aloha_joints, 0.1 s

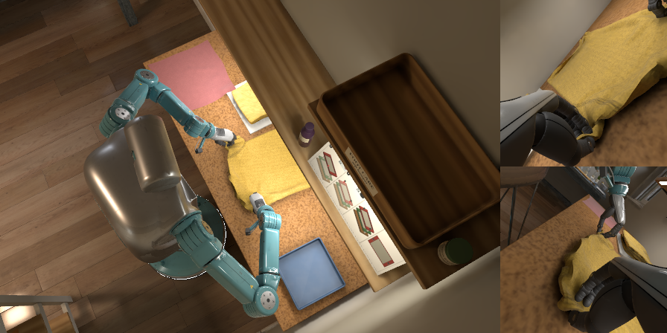R joints 24 71 -45 129 75 -47 -29, 333 -215 17, 0 1 -100, 31 95 1, 16, tips 15 33 123, 21 62 125, 4 65 125. L joints 53 42 -79 129 20 -73 58, 392 85 15, 0 0 -100, -88 47 0, 1, tips 16 -43 121, 21 -58 124, 4 -59 123. Torso joints 279. Base. Camera 108 -497 1698, 17 25 -95, 81 -59 -1
[0.917, 0.730, -1.378, 2.253, 0.347, -1.279, 1.011, 0.01, 0.016, -0.043, 0.121, 0.021, -0.058, 0.124, 0.004, -0.059, 0.123, 0.423, 1.235, -0.783, 2.243, 1.307, -0.815, -0.502, 0.16, 0.015, 0.033, 0.123, 0.021, 0.062, 0.125, 0.004, 0.065, 0.125, 0.279, 0.000, 0.000, 0.000]

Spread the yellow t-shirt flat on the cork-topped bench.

[0.917, 0.729, -1.379, 2.252, 0.348, -1.279, 1.011, 0.00, 0.016, -0.048, 0.120, 0.021, -0.052, 0.122, 0.004, -0.058, 0.124, 0.423, 1.234, -0.786, 2.239, 1.303, -0.820, -0.501, 0.00, 0.018, 0.053, 0.116, 0.020, 0.048, 0.120, 0.004, 0.058, 0.123, 0.279, 0.000, 0.000, 0.000]
